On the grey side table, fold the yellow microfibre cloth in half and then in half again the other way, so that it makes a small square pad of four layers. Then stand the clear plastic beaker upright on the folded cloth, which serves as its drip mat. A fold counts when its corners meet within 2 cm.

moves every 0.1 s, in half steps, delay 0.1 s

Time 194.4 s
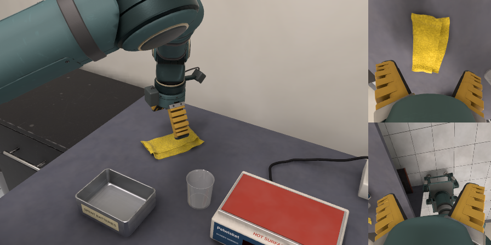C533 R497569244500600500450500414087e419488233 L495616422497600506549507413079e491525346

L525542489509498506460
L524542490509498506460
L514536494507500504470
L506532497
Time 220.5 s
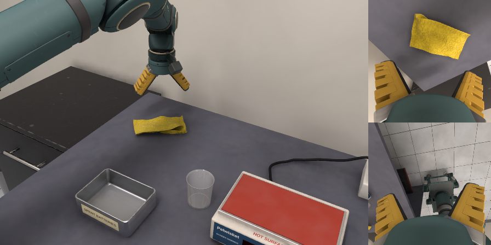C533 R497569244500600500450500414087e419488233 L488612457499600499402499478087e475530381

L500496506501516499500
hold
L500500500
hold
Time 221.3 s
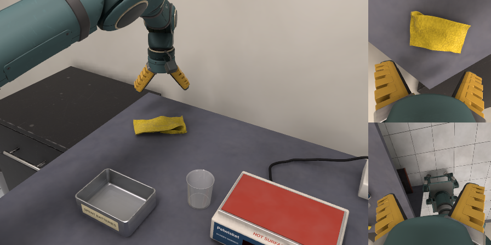C533 R497569244500600500450500414087e419488233 L488612458500600500403500478079e475530381

L499512493501452499493e506500491
L499512493501446499500e507502490
L499514493503444500492e510504490
L500514492503446500500e511506489
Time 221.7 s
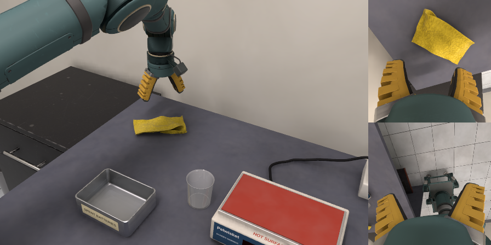C533 R497569244500600500450500414087e419488233 L488614457501600501415501448069e476530380

L500512492503444497493e513508487
L499512493503442497500e513510487
L499514493503442497492
L499514493501444499500
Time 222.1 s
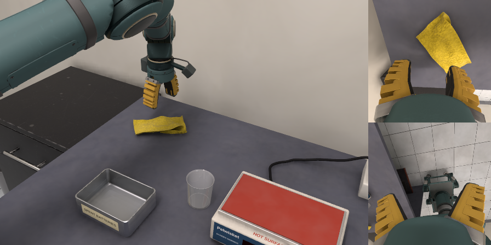C533 R497569244500600500450500414087e419488233 L488617455501600504447504415053e479532377

L499514490501444499492
L499514490503444500500
L499514493503444500493
L499512496501446499500
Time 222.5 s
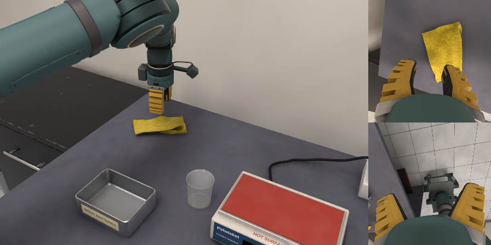C533 R497569244500600500450500414087e419488233 L487620453500600506485506401041e482535374

L500512494501452499496
L500516494501466499500
L499518496501478499500
L499526499
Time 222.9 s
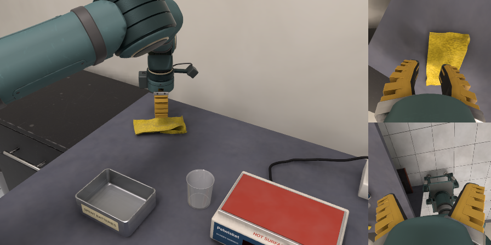C533 R497569244500600500450500414087e419488233 L487623452499600507511507401039e484538373

L500532500500496500500
L500532500
L500528500
L500520500
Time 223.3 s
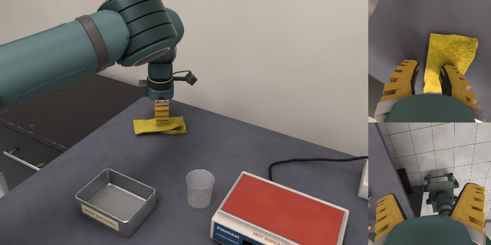C533 R497569244500600500450500414087e419488233 L487630452499600506513507401039e484542374

hold
hold
L500504500
L500504500500500500493
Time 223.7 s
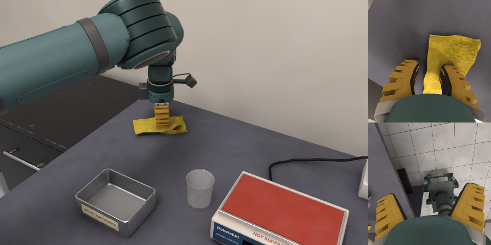C533 R497569244500600500450500414087e419488233 L487630452499600506513506401038e484543374

L500504497
L500504494497500500488
L501504493
L501504493500500500484
L501504493
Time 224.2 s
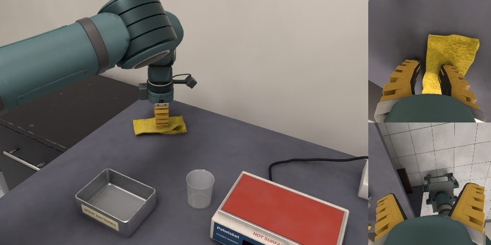C533 R497569244500600500450500414087e419488233 L487631451499600505513505401025e484542374

L501504493503502500492
L501504493
L501502493503500500494
L501504493504500501500
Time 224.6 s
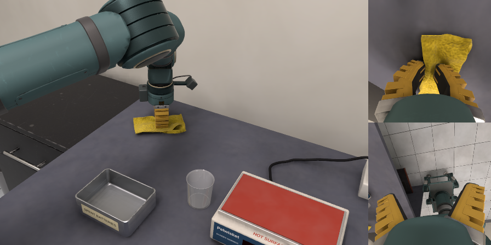C533 R497569244500600500450500414087e419488233 L487631450500600506513506401018e485542373

hold
L501504496
hold
hold
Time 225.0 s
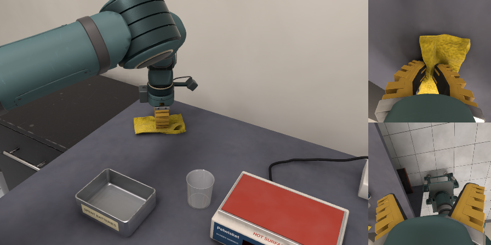C533 R497569244500600500450500414087e419488233 L488631449499600508513508401014e486541371

hold
L500504497497500500493
L500504494494500500493
L501504496497500500493
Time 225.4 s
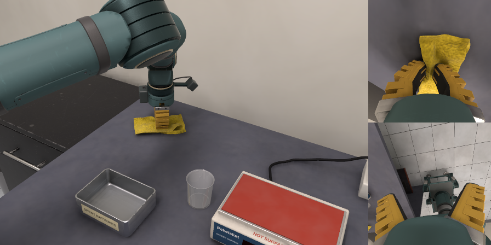C533 R497569244500600500450500414087e419488233 L488631448499600506513506401012e485541372

L501504499500500500493
L500504500500500500500
hold
hold
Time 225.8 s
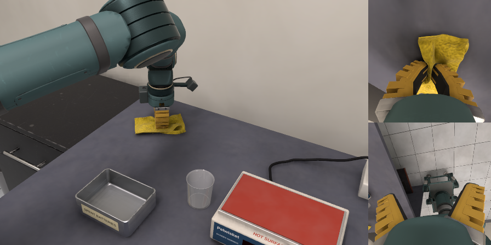C533 R497569244500600500450500414087e419488233 L488631448499600506513506401007e485541372

hold
hold
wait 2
L500490497494500500500
L501476493490500499500
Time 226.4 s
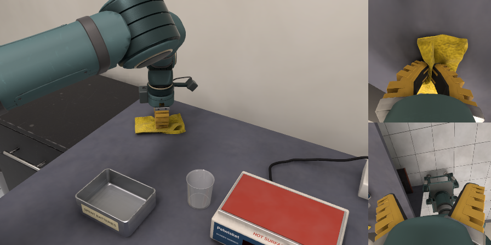C533 R497569244500600500450500414087e419488233 L488631448499600505513505401004e485541372

L503464489493500499500
L504460479
L504460467506500500500
L505466458514500503500
